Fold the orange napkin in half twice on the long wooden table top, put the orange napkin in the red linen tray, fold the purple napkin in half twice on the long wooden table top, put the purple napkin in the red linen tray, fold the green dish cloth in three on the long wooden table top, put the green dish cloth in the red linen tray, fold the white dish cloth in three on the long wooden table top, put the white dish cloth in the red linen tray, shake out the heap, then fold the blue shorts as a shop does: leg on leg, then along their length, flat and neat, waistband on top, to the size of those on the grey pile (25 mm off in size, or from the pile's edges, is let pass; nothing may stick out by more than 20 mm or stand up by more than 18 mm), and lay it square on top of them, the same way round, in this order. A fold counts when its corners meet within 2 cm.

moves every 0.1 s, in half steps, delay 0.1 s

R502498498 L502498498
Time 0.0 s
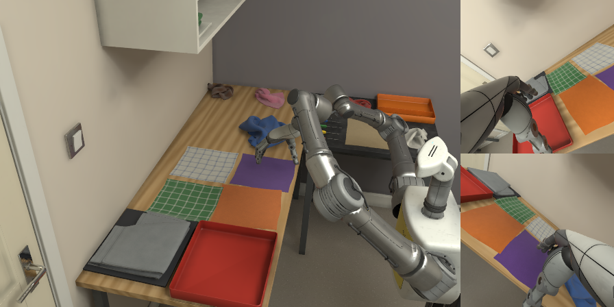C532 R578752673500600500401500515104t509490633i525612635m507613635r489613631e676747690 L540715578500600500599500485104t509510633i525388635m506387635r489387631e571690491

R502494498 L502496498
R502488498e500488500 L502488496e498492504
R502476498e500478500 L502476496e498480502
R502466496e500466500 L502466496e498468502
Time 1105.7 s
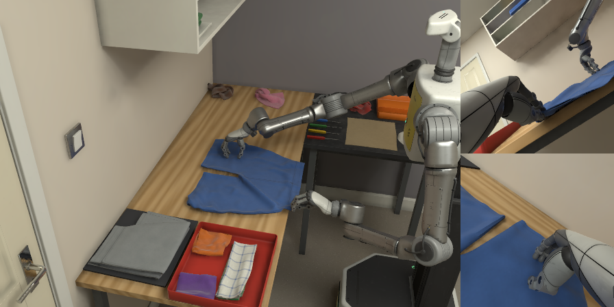C532 R504794713497600494403499524039t514525634i525578635m507581636r488579632e618735723 L565797618421558520556582486000t518454635i527444636m508446635r489449632e668775534

R518446508500500498500t500498500m499497499e506482534 Lt507455473
R524444510500500496500t500499500e508484536 Lt507455473
R532448514500500496500 Lt507455473
R538450516502500496500 Lt507455473
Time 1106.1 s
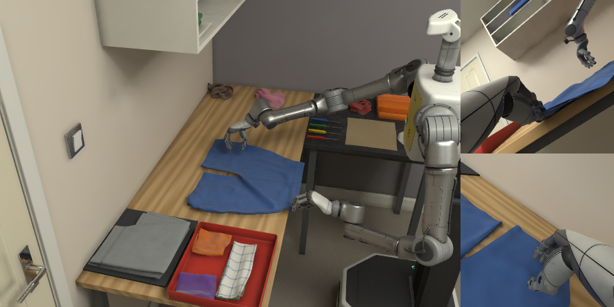C532 R508783715498600494403500524039t514523634i525578635m506579635r488579632e621733732 L565797618421557520556582486000t518454635i527444636m508446635r489449632e668775534

R546450520502500494500 Lt507455473
R550452520500500494500 Lt507455473
R552456520500500494500 Lt507455473
R554458520500500494500 Lt507455473
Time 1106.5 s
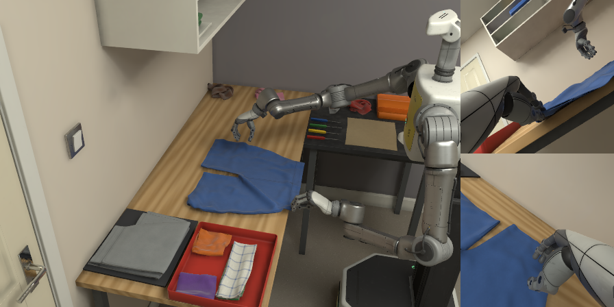C532 R518774720501600495403502525039t514524634i525578635m506579635r488579632e627732741 L565797618421557520556582486000t518454635i527444636m508446635r489449632e668775534

R554460520 Lt507455473
R554462520500500494500 Lt507455473
R552464518 Lt507455473
R550464514500498494500e524482536 Lt507455473
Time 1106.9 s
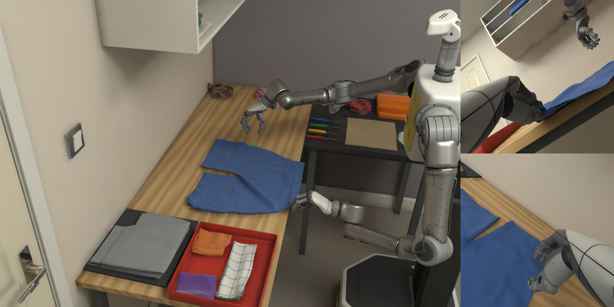C532 R529766724504600496403505525039t514524634i525578635m506579635r488579632e634731750 L565797619421557520556582486000t518454635i527444636m508446635r489449632e668775534

R552466514 Lt507454473
R554466514500500494500 Lt507454473
R554468514500500494500 Lt507455473
R554470514500500494500 Lt507455473
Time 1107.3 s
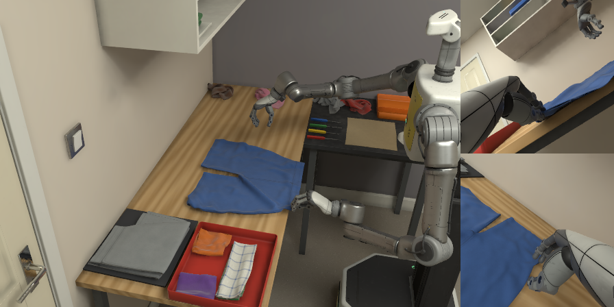C532 R540759726506600496403507524039t514524634i525578635m506579635r488579632e641728757 L565797619421557520556582486000t518454635i527444636m508446635r489449632e668775534

R556470514500500494500 Lt507454473
R558470512 Lt507454473
R560472512500500496500 Lt507454473
R562474512500500494500 Lt507455473
